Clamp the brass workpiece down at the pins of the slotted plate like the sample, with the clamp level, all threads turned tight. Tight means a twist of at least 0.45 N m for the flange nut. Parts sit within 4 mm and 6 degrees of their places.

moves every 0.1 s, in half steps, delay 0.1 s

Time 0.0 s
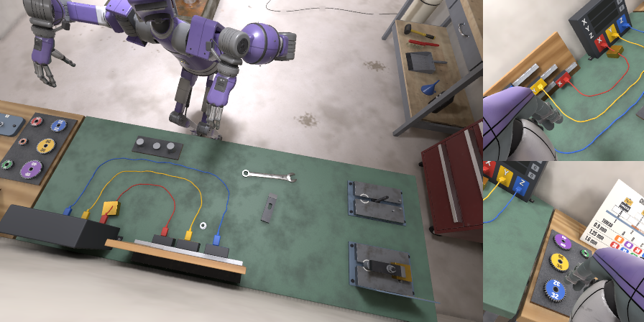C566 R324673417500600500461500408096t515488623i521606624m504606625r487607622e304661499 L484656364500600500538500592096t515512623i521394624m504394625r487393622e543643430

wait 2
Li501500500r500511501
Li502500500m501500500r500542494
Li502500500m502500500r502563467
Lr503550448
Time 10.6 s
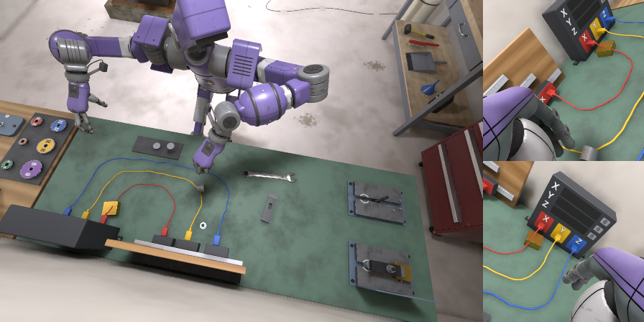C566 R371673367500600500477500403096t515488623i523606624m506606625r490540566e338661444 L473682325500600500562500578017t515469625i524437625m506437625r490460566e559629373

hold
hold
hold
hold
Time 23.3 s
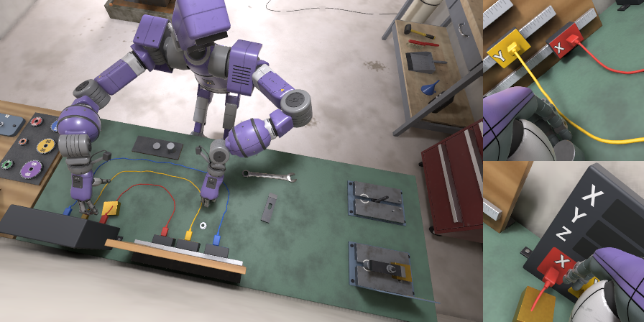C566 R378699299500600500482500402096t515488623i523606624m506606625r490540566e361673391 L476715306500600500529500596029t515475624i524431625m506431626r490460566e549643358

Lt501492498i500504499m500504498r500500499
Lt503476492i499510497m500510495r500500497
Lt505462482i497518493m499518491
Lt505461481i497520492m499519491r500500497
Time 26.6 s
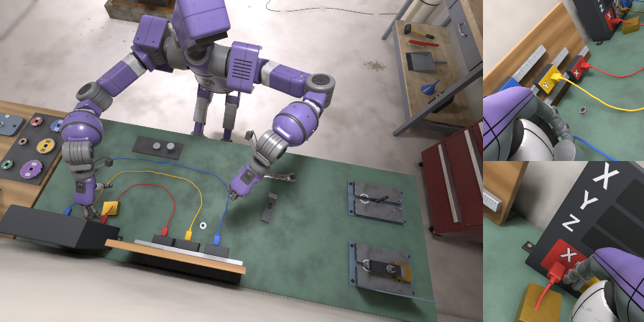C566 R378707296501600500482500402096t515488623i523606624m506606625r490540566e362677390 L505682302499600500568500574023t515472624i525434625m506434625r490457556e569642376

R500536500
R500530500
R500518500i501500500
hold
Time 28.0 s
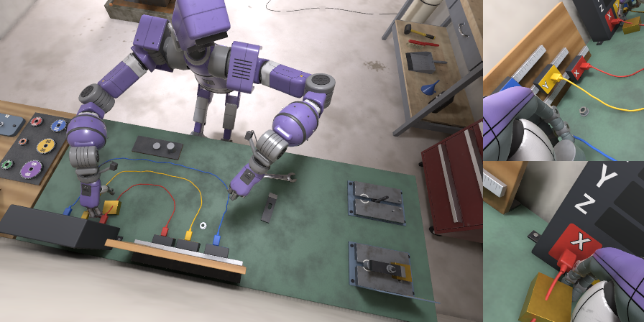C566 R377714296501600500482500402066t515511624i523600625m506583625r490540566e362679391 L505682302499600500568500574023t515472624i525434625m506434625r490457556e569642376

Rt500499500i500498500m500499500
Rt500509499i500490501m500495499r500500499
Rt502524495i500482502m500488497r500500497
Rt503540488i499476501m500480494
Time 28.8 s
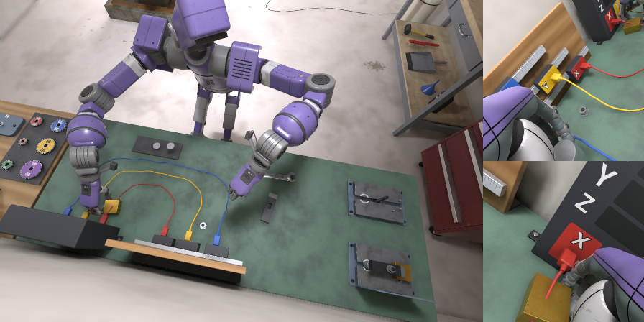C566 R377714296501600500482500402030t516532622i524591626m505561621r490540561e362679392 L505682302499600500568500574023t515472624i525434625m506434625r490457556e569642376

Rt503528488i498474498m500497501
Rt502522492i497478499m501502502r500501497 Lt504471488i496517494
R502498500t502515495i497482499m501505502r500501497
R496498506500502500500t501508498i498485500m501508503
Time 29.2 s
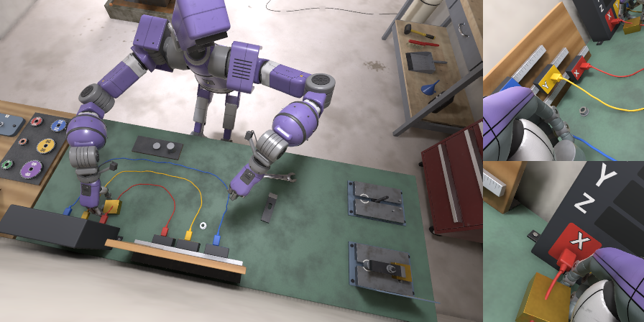C566 R377714296501600500482500402030t516531622i524592625m506561622r490541558e362679391 L505682302499600500568500574024t516472624i524433625m506434625r490457556e569642376

R491498511500506500500t500504499i498487500m501509503r500501498
R487498515500508502500t499502500i498488500 Lt503469488
R483498517498508502500t499505499i498486500m500502500r500502499
R485500519498508500500t500511497i499485500m500496499
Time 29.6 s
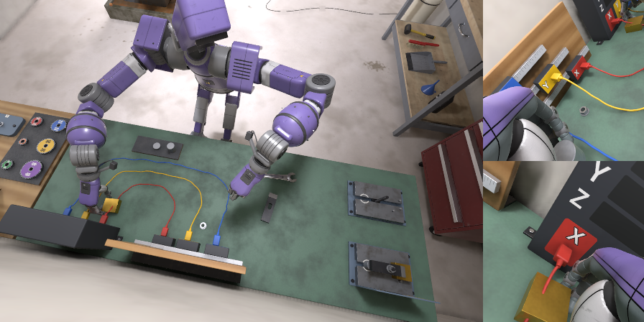C566 R375714298500600500477500403037t516528623i523590625m506569625r490542556e360679393 L505682302499600500568500574024t516472624i524433625m506434625r490457556e569642376

R487498517500506500500t501515495i499485499m500494498
R491498511500504500500t501518494i499484499
Rm500498499
Rt501517495i498483499
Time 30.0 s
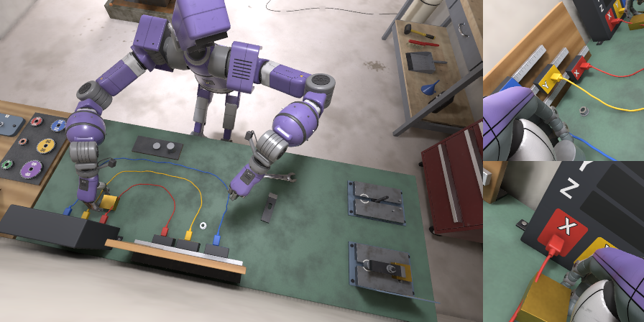C566 R373714301500600500474500404033t516530623i524590625m506564623r490543555e358680395 L505682302499600500568500574024t516472624i524433625m506434625r490457556e569642376

Rt501514496i498484500m500500501
Rt501512497i498485500m500501501
Rt501506499i499489500m500504502
Rt501504499
R502496500t501504499i499490500m500504501
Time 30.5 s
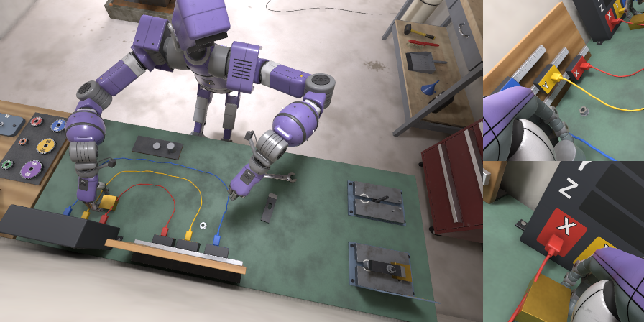C566 R373714301500600500474500404036t516528623i524590625m506567625r490543555e358680395 L505682302499600500568500574024t516472624i524433625m506434625r490457556e569642376

Ri499490500
hold
Rt502509498i499490500m500498499
Rt502512497i499488500m500496499 Lt502469488
Rt501506498i500494500m500498499
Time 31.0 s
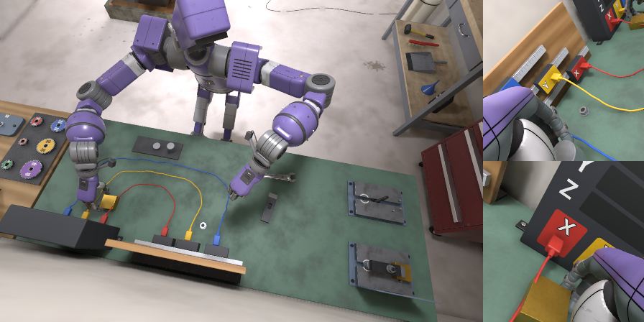C566 R373713300500600500474500404036t516527624i523589625m506567625r490543555e358680395 L505682302499600500568500574024t516472624i524433625m506434625r490457556e569642376

Rt499500500i500501500m500502501
Rt500499500m500503501
Rt500498500i500502500m500504501
R500500498500498500500t500497500i500502500m500504500
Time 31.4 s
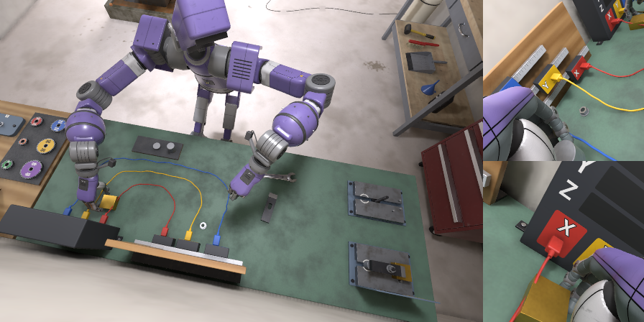C566 R373713301500600500474500404040t515526624i524591625m506569625r490543555e358680395 L505682302499600500568500574024t516472624i524433625m506434625r490457556e569642376

R500500496t500497500i500503500m500504500
R500500494500496500500t500486501i500507500m500513500r500498504
R498500494500496500500t500483501i500509500m500516500r500497506
R498500494500496500500t500485501i500505500r500498508
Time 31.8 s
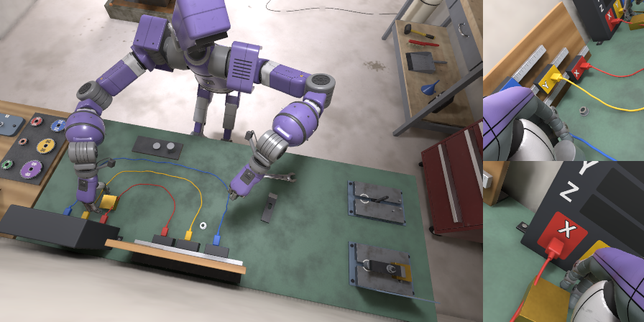C566 R373713300500600500476500403062t515514625i524599625m506581626r490541559e359679395 L505682302499600500568500574024t516472624i524433625m506434625r490457556e569642376

R498500494500496500500t500492500i500499500m500508500 Lt501470488
R497500492500496500500i500497500m500509499r500500504
R497502490500496500500i500496500m501510499
R501502490502496500500i500496500m500511499
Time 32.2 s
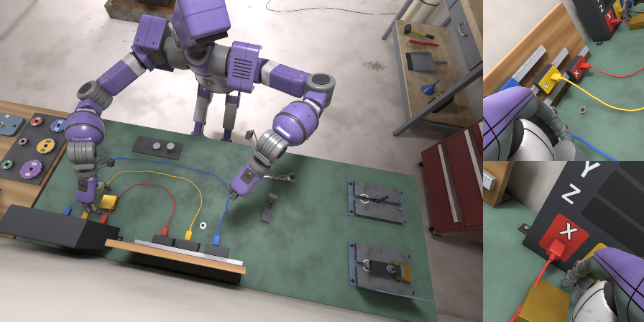C566 R374713299500600499479499402071t515506625i524597625m507585625r490540565e359679394 L505682303499600500568501574024t515472624i523433625m506434625r490457556e569642376

R507502491502494498500i500496500m500509500r500500501
R518500495500492498500i500496500
R522498497500492500500i500496500m500498500
R518500497500494500500i500496500m500495500
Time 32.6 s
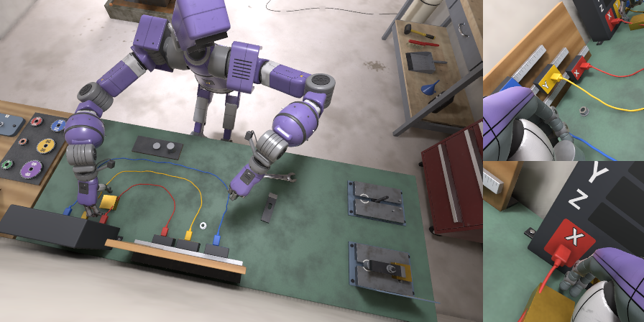C566 R376713297500600500484500401072t515506625i524592625m507593625r490540566e360679393 L505682302499600500568500574024t515472624i523433625m506434625r490457556e569642376

R510500497500496500500i500496500
Ri500498500
Ri500499500
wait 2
R498500502
R498502502
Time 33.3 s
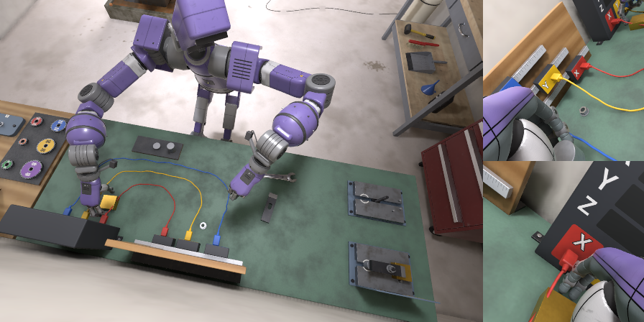C566 R378713297500600499486500401068t515506625i524588625m507589625r490540566e361679393 L505682302499600500568500574024t515472624i523433625m506434625r490457556e569642376

R498502500
hold
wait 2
Rt500505500i500494500m500494500
Rt500510500i500489500m500489500
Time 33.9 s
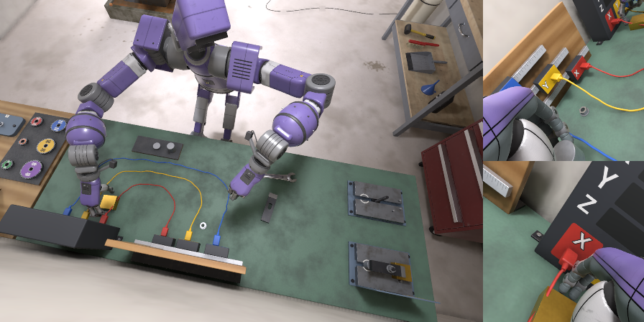C566 R377713297500600500486500401068t515506625i524588625m507589625r490540566e361679393 L505682302499600500568500574024t515472624i523433625m506434625r490457556e569642376

Rt500511500i500488500m500488500
Rt500510500i500488500m500488500
Rt500505500i500501500m500501500
Rt501515498i499494499m499494498r500500499
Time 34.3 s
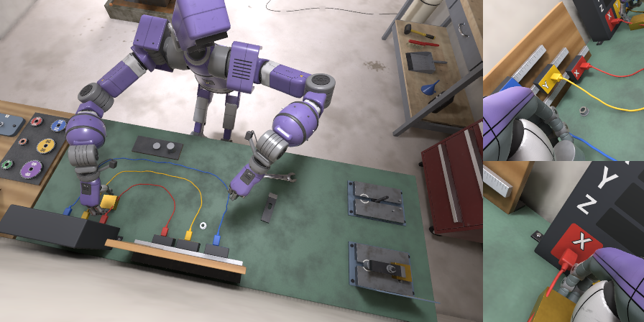C566 R377713297500600499486499401049t515514625i524577626m507578626r490540566e361679393 L505682302499600500568500574024t515472624i523433625m506434625r490457556e569642376

Rt502532492i498486497m499486496r500500497
Rt504543485i498477495m499478493
Rr500500497
Rt504544484i498474494m499476492r500500497
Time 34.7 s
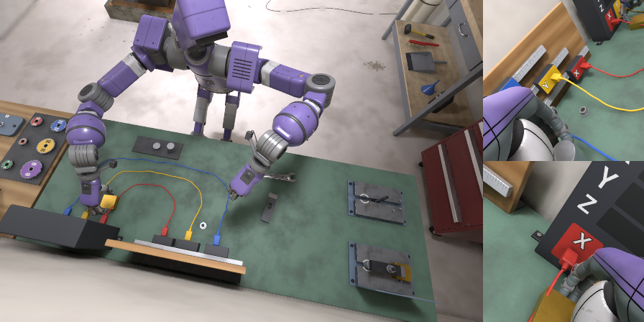C566 R377713297500600500486500401046t515517624i523577625m506578625r490540563e361679393 L505682302499600500568500574024t515472624i523433625m506434625r490457556e569642376

R494500502500502500500
R486498505500506500500r500500497
R482488507
R486470507500504500500t503544483r500501497
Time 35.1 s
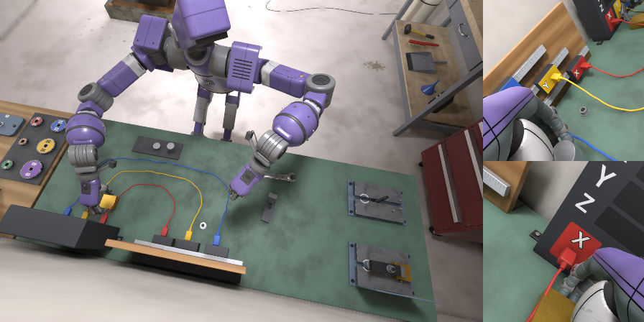C566 R376713298501600500483500401046t516517625i523577626m505577625r490540560e360679393 L505682302499600500568500574024t515472624i523433625m506434625r490457556e569642376

R501450508
R521434511
R547438515r500501498
R581448519
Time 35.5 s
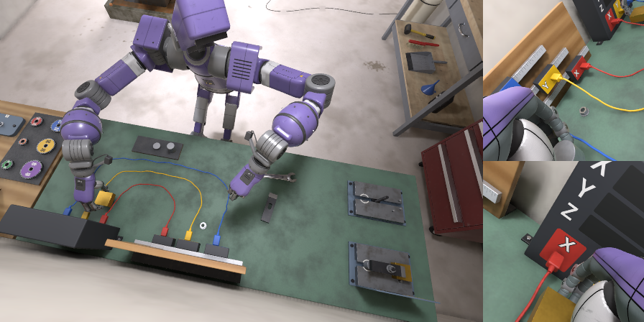C566 R379703300501600499482500402046t516517625i523577626m505577625r490542557e359675393 L505682302499600500568500574024t515472624i523433625m506434625r490457556e569642376

R606462521502498500500
R620462520
R620464522500498500500
R624464522500498500500
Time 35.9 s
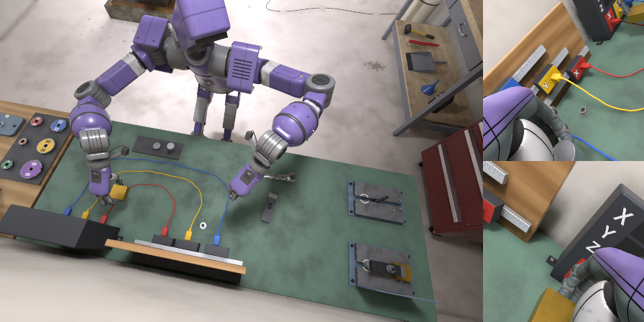C566 R399696304500600500483500401046t516517625i523577626m505577625r490542556e365672387 L505682302500600500568500574024t515472624i523433625m506434625r490457556e569642376

R618464522
R618462522500498500500t502545483r500501500
R620464524
R622464522
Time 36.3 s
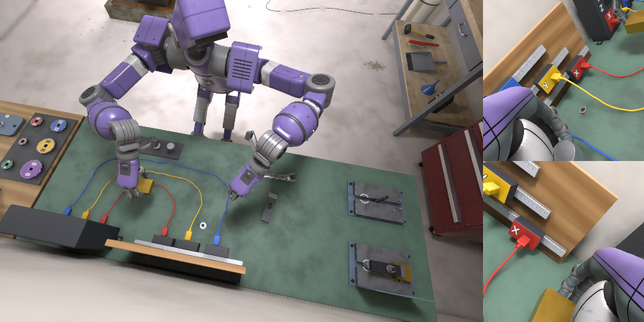C566 R423690308500600500484500401046t515517625i523577626m505577625r490543556e376668378 L505682302500600500568500574024t515472624i523433625m506434625r490457556e569642376

R614466521502498500500e574484461
R612468521e574470465
R591472518e557450476
R565476514e531446490
